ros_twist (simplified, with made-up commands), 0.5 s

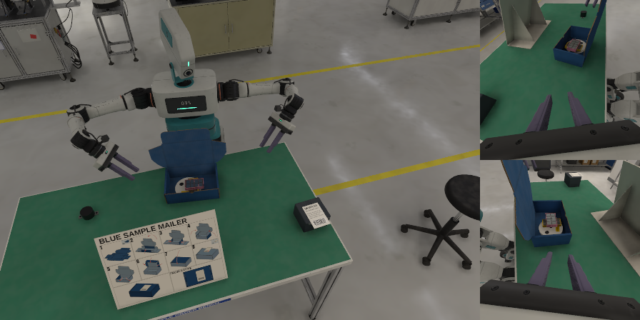R 489 -254 154, 17 66 -74, 97 -26 -2, 40. L 402 372 153, 33 -57 -75, -85 -53 3, 40. Base. Camera 1448 128 1182, -69 8 -72, 12 99 -1

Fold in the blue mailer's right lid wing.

right_twist: {linear: {x: -0.108, y: 0.041, z: 0.046}, angular: {x: 0.57, y: -0.12, z: 0.32}}
right_gripper: {position: 0.045}
left_twist: {linear: {x: -0.031, y: -0.132, z: 0.035}, angular: {x: -0.45, y: -0.16, z: -0.50}}
left_gripper: {position: 0.032}
cmd_vel: {linear: {x: 0.000, y: 0.000}, angular: {z: 0.000}}
